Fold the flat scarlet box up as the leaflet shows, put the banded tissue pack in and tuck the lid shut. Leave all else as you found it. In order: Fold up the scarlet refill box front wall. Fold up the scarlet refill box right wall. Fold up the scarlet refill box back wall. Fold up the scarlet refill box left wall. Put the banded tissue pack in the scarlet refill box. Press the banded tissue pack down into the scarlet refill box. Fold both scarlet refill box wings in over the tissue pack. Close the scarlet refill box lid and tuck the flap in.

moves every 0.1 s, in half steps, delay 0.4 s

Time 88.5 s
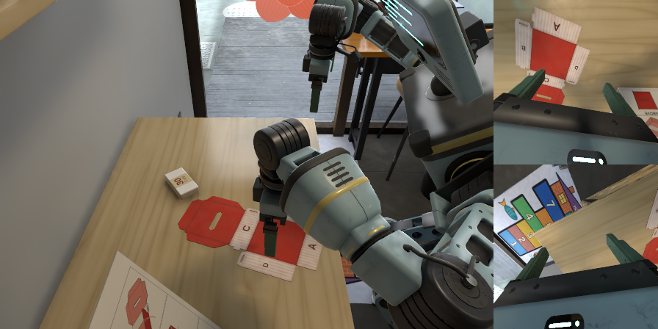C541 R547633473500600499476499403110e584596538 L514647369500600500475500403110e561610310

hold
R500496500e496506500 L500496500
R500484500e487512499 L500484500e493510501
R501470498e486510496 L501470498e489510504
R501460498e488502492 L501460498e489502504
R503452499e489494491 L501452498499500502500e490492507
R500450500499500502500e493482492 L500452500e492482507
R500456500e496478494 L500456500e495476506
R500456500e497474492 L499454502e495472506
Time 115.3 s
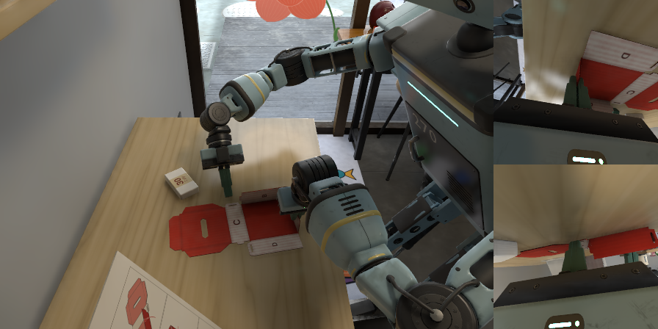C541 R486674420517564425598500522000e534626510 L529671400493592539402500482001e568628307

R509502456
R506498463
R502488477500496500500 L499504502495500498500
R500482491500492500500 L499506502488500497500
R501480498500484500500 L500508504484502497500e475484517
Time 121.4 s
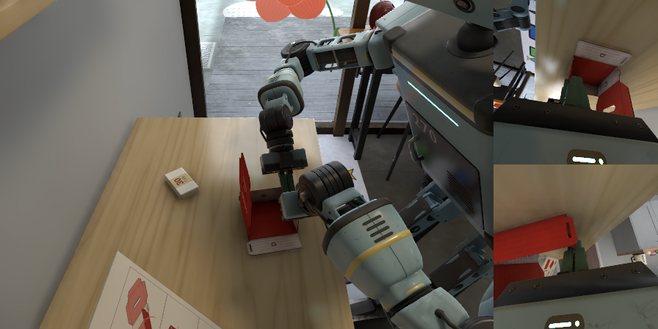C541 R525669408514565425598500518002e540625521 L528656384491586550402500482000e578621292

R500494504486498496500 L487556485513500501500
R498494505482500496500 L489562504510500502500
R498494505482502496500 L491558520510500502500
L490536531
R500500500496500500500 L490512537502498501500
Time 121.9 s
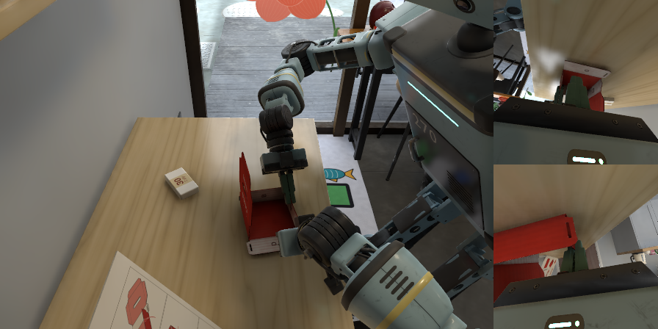C541 R525668408515561423598500519002e542626523 L525663371490580559402500482000e588625286

R500502500500500500500 L492494533
R501502498504500500500 L496486529
R504506495510498502500 L495482526
R503508493514498504500e479482484 L496482524
R503508493516500503500 L495494522
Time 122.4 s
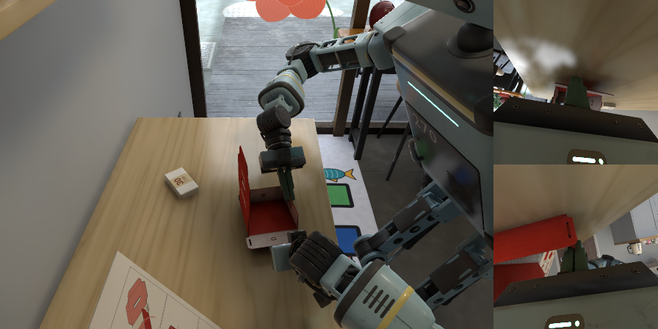C541 R525667409515553417598500518002e545628525 L523673378489577563402500482000e586631291

R502506495514500502500 L496506518
R502504496 L495508520
R501502498504500502500 L495506520
L496502518
L497502516
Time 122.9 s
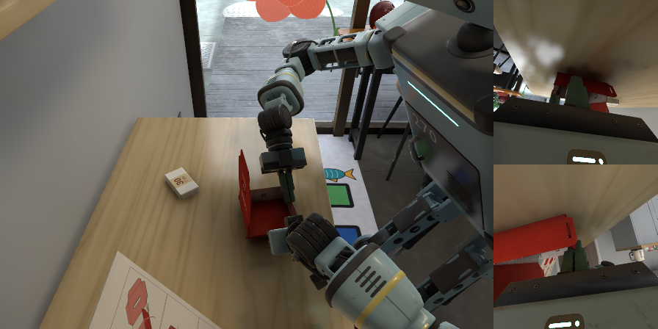C541 R525669408514562423598500518002e540625522 L521670384488577563402500481000e582631294

L500500511
R501502498500498500500 L500500509
Le496494500
L501498503
L505492480
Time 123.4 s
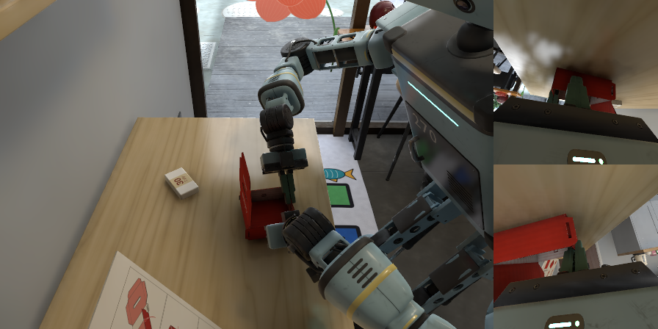C541 R525669408513564425598500517002e540624522 L521671388488577563402500481000e580633296

L509490460
L507494466
L502498486
hold
hold
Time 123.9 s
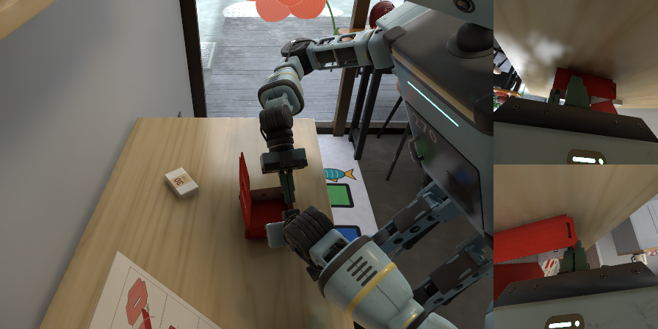C541 R525669408514564425598500518002e540624522 L521670386488577563402500481000e582631293

R497500501500500500529
hold
hold
hold
hold
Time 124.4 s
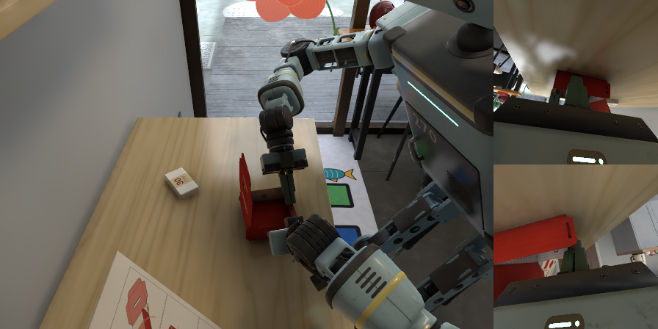C541 R525669408514564425598500518002e540625522 L522670382488577563402500481000e583630292

hold
R501496503 L501496498
R497480516 L501474483
R493462530 L498448466
R493458530 L486422454504500502500
R496464524 L473406448505500502536
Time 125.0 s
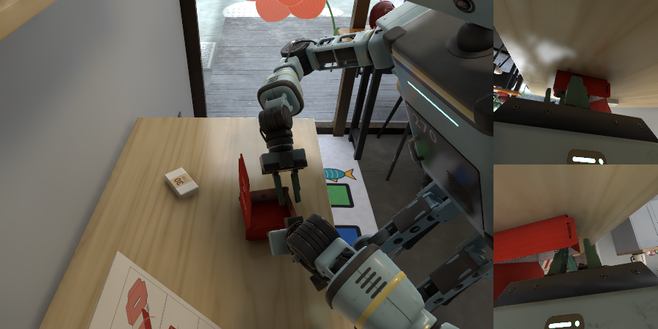C541 R525669408514564425598500518031e540624522 L522670382488577563402500481000e583630292

R493462525 L454402451507500503500
R484456530500500500540 L442406458507500503500e476460500
R475460535502500501540 L441420471506500505500e473466507
R470464537501504498540 L450440480506500505500e475478511
R459470537504524491532 L472468489505500502500e486490507
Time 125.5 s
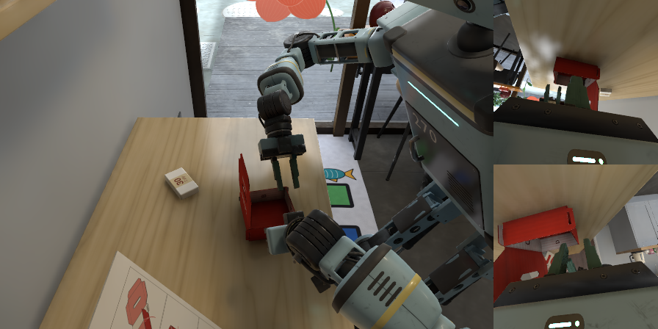C541 R524660415514564424598500518031e543619528 L518652372487575565402499481012e584622287

R451478535508546482500
R446484533510558478500
R443492534510562478500e510472516
R440496532510562478500e506476511
R438498531510560478500e497482501
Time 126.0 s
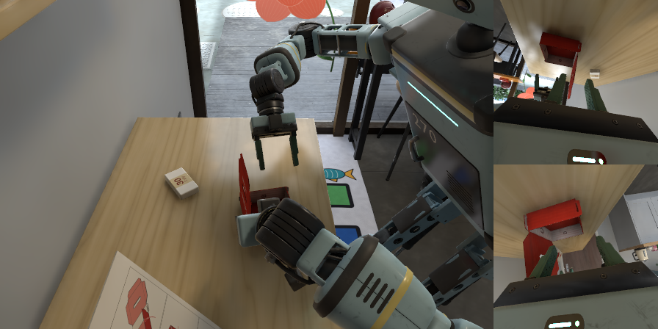C541 R516650424508565425600495506085e547613534 L506636366485571569402498481036e579616289

R437502529510560478500
R437502524510562478500
R436502520510562478500
R434500514510560478500
R434502510510560478500
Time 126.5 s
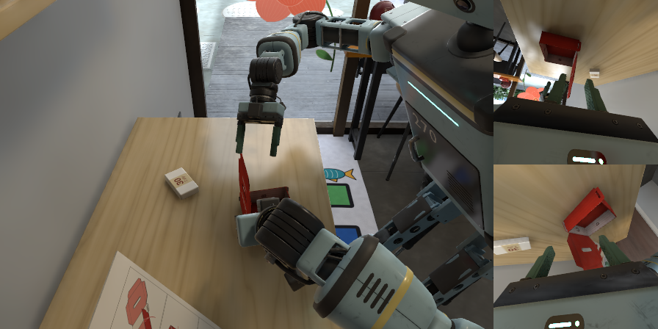C541 R500648433481573434585478451085e547607536 L506636366485571569402497481036e579616289

R437502504512562479500e457488450
R438502501512562479500
R440500497510562478500
R442502492510562478500
R444502488510560478500
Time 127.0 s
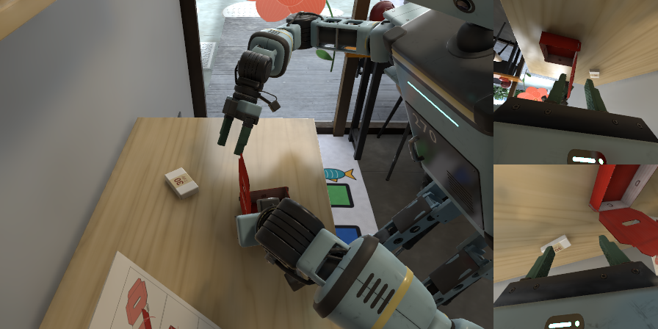C541 R485648438467582454545471416085e541607529 L506636366485571569402497481036e579616289

R446504484510560478500
R447508485512560479500e465484407
R450512484511560481500
R452518485511560481500
R460528486509556480500
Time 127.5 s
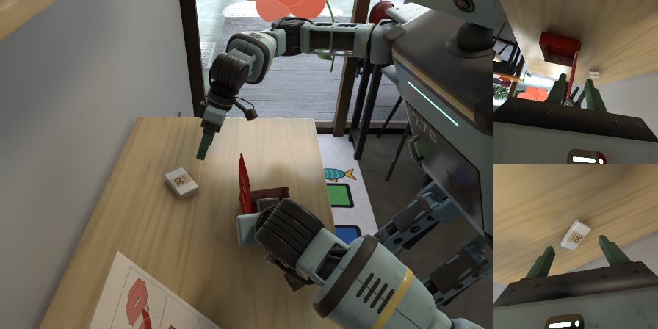C541 R467649437468593484480477405085e526604506 L506636366485571569402497481036e579616289

R469534490508552482500
R481538494507542485500
R491538496506526492500
R495528498503514497500
R497514501
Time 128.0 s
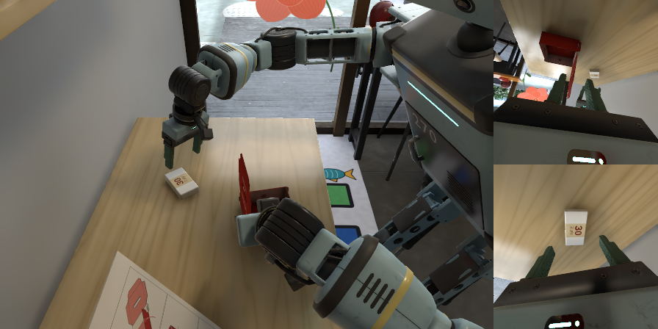C541 R455654433485599506430494429085e520602478 L506636366485571569402497481036e579616289

hold
R500500500
hold
hold
hold
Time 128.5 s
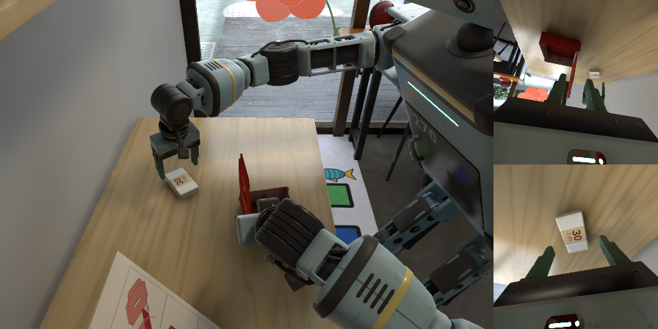C541 R453660433492599512418500443085e520604470 L506636366485571569402497481036e579616289

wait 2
R500532509500498500500
R500564515500496500500
R500570515
R498550505
R499534502
R500524500
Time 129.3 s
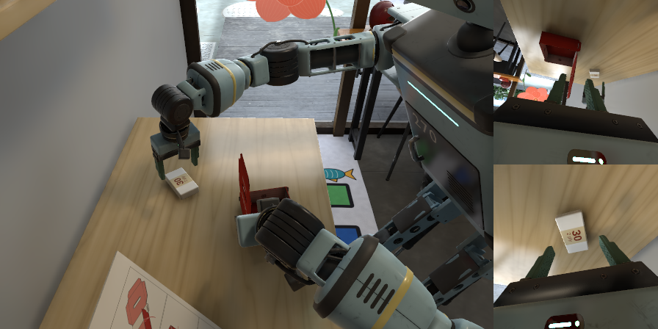C541 R453665434492599512419500442085e521608471 L506636366485571569402497481036e579616289

hold
hold
R500500500
R500500500500500500461
hold
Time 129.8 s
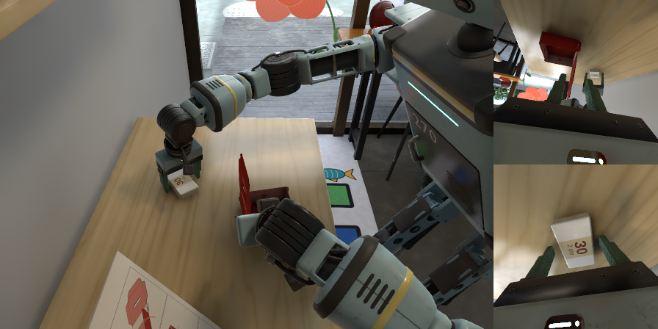C541 R453676435492599512419500441085e522612469 L506636366485571569402497481036e579616289

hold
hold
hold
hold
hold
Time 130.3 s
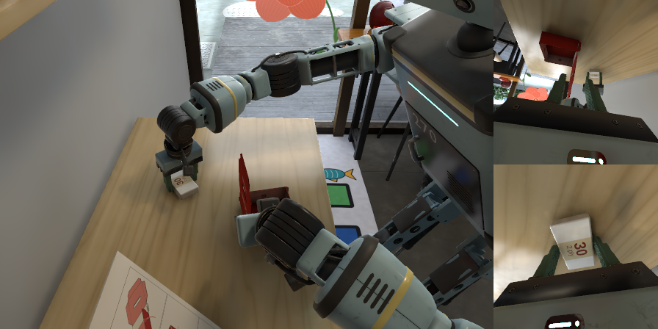C541 R453676435492599512419500441056e522612469 L506636366485571569402497481036e579616289

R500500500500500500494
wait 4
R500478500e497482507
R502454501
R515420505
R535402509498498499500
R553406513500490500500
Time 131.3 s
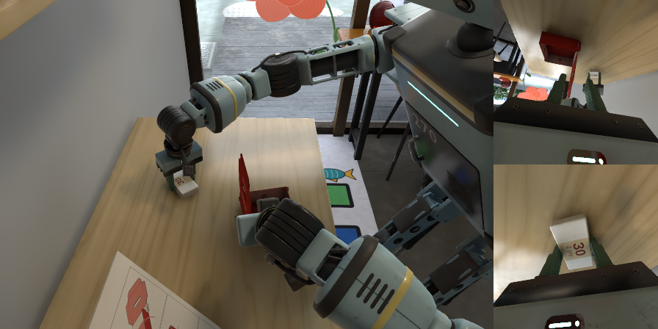C541 R453674435492599512419500441051e521611470 L506636366485571569402497481036e579616289

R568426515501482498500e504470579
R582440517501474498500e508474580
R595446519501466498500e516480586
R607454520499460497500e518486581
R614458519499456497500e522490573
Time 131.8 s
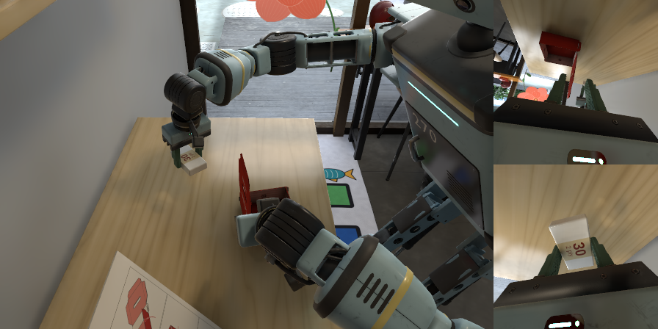C541 R461654437490599511422499437053e520604482 L506636366485571569402497481036e579616289

R619466510501454498500e519490559
R620472492501454498500e513490534
R611484467502456496500e501494503
R594496433501456498500
R571514405501454498500
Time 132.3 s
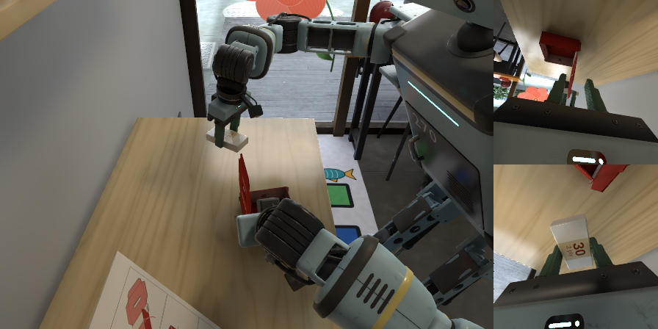C541 R491640440487599506452499412051e526598507 L506636366485571569402497481036e579616289

R544528388501454498500
R522544387498456499500
R509564397498456499500e488528415
R500574417498462499500
R493574448499478502500
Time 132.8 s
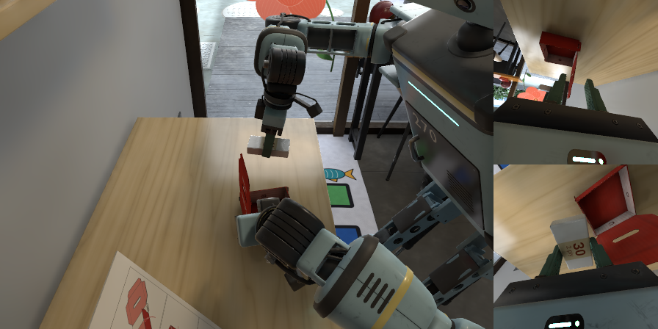C541 R513641421486599502492501400051e522599495 L506636366485571569402497481036e579616289

R489558475499492502500
R493530492
R496508498
hold
hold
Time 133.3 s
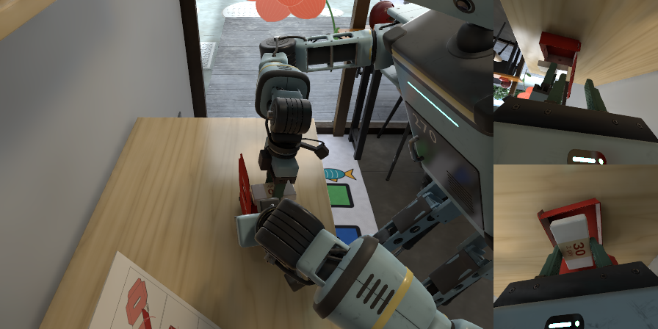C541 R512658403486599498518501402051e521607480 L506636366485571569402497481036e579616289

R494504504
R490512507
R493534506
R497554501
R500558500
R500550500e504520502
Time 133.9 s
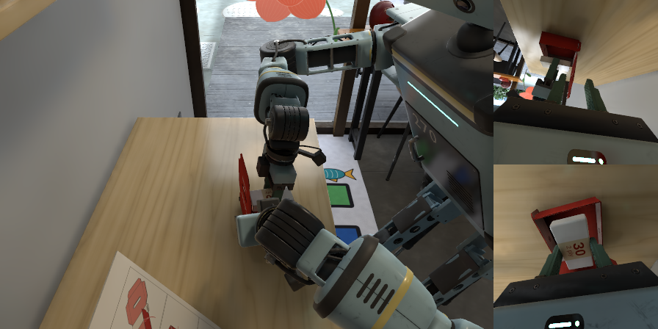C541 R511660403486599498518500402051e521609480 L506636366485571569402497481036e579616289

R500536500
R500522500498500499519
R501510498
hold
R500500500
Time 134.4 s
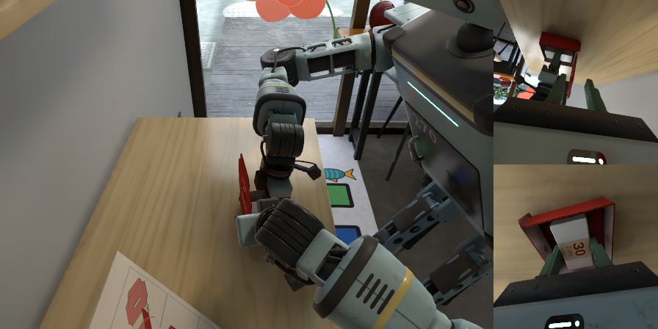C541 R510673404486599498518501402051e522615480 L506636366485571569402497481036e579616289

hold
hold
R500470500 L495504515
R500440500 L490508533
R499414502501500498500 L487512549
R499402502502500496500e491446496 L485516557
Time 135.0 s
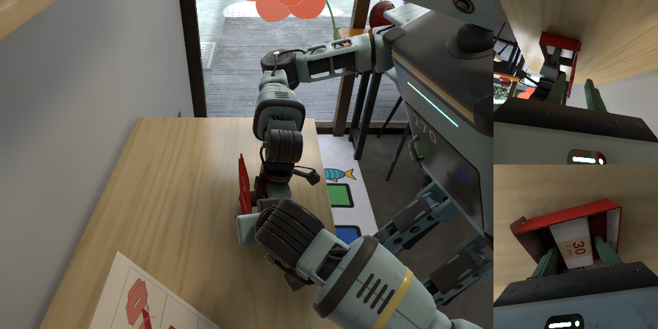C541 R510675403487599497518500402070e522616481 L506636366485571569402497481036e579616289

R498394499502500496500e492438494 L486522560
R498394499502500495460 L485528557
R496394500502500495460 L484532554501500498500
R489396500502500495460 L488534552
R477400496502500495460e501430483 L489532543
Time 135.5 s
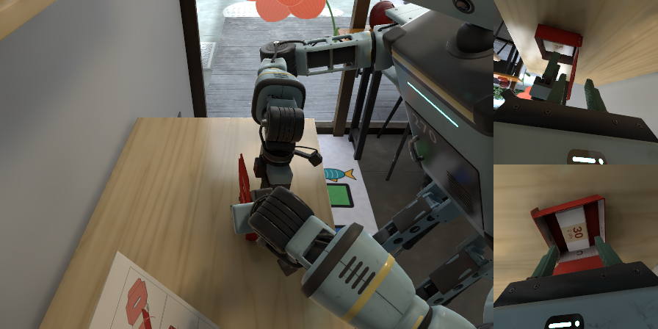C541 R510658404488599497518500402070e521607481 L503638375485571569402498481036e574618294

R462412492502500495463e504424477 L492526532499502502464
R437446485501500494500e504452471 L497516516
R419492481501500494500e503488464 L500506504500500500500
R430534486502500496500
R456560491502500496500
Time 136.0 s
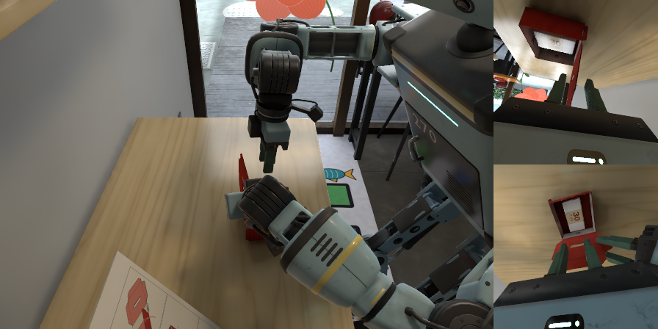C541 R507627403493600499518500402016e520587477 L500647390486571569402498482036e567623304

R482546496
R496520500
R516508503
R532510508499500502500
R536512507498500510500
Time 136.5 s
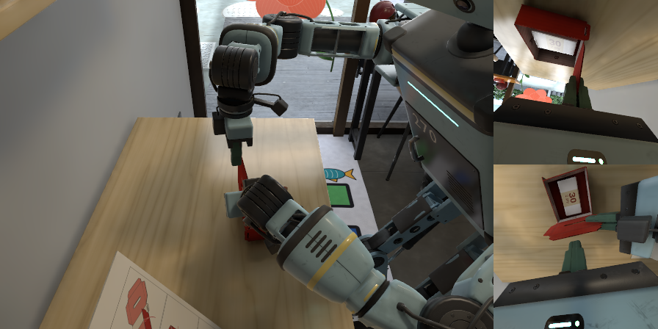C541 R491631400499600500518500402000e520589470 L500649392486571569402498482002e567623305

R534514507496500518500
R531520505495500526500
R523526504494500532500
R514528502493498534500
R505526502493498530500e501504518
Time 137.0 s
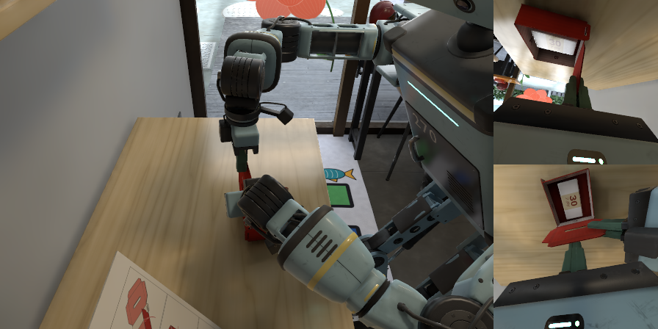C541 R497633401493600499518500402000e520591475 L500649392486571569401497483002e567623304

R502524501493500525500e501502513
R500526500496500518500
R500522500499500508500
hold
hold
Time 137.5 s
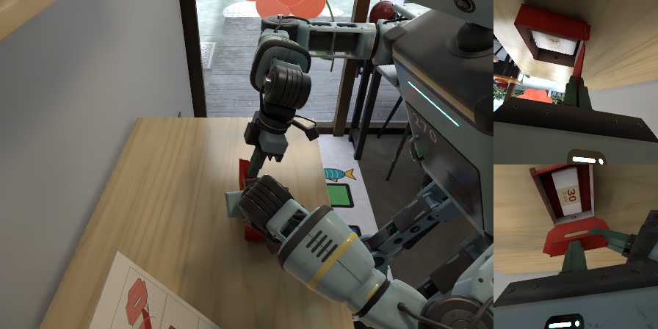C541 R501638402464593493518500402000e520592481 L500649392486571569402498483002e567623305

hold
hold
R488470521494498493500
R478442543488496483500
R464442561481496474500
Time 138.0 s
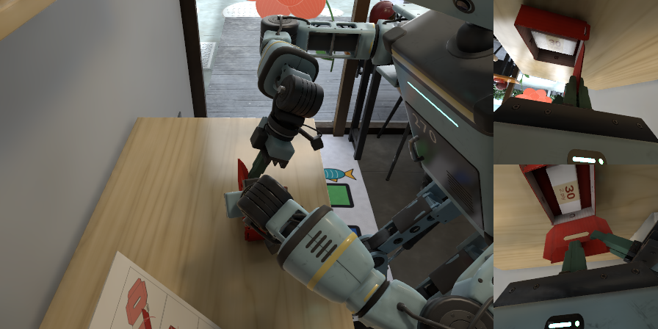C541 R501641402458590492518500402000e520593482 L500649392486571569402498482002e567623305

R458464564475494467500
R451494566474492466500
R451522559472492465500
R466554537472492465500e519550546
R481574513474494466500e513554524
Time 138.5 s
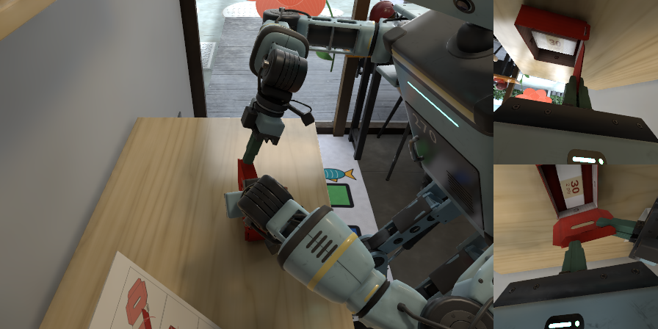C541 R497632409468593483520489403000e522591493 L500648392486571569402498482002e567623304

R496574494477494472500
R506560487485496480500
R519532491492498490500
R529512498
R529500500
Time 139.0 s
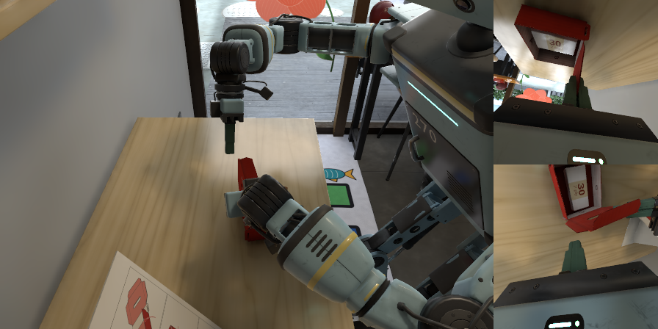C541 R487642421503590456517456412000e527606509 L500649392486571569402498482002e567623304

R525500494
R525500489
R526500486
R524500485
R522500481
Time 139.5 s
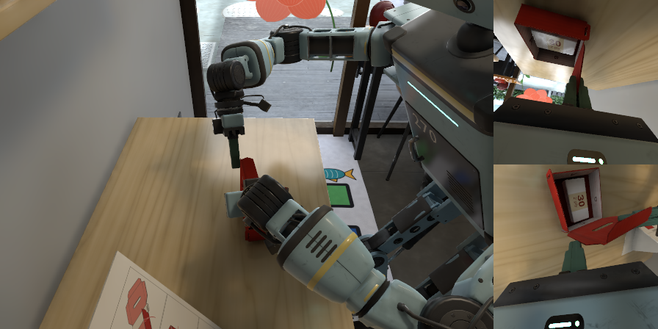C541 R492648420509587451516450415000e529609510 L500648392487571569401498483002e567623305

R516500485
R510500492
R517500510
R531502523496498498500
R552510510492498499500e520506538
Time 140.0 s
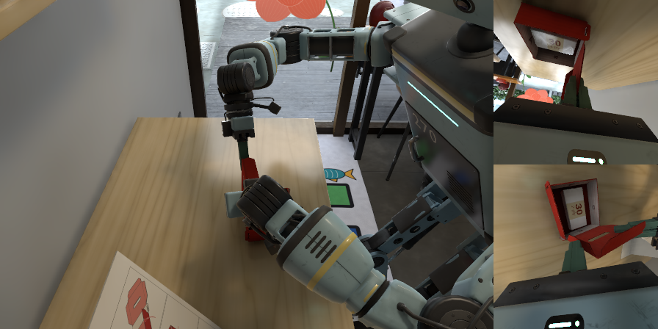C541 R498649417508587451515451414000e529610510 L500648391488571570401498484002e567623304

R568520485486498496500e517516525
R560534455483500494500e508530501
R541550439483500494500
R524566443482500496500
R515574456482500496500
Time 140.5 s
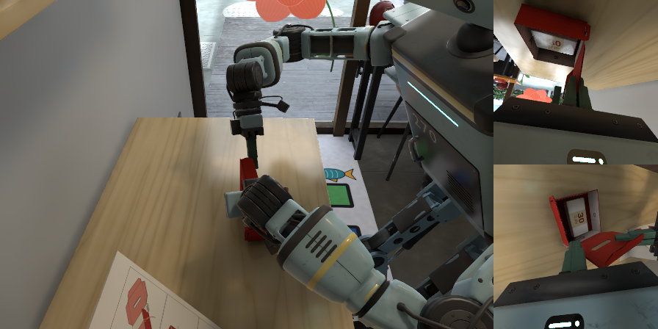C541 R506650418509585448516447417000e532612517 L500648392486571569402498482002e567623305

R509568475482500496500
R503554488484500497500 L500500500500500500524
R499530497490502498500
R498512499
hold
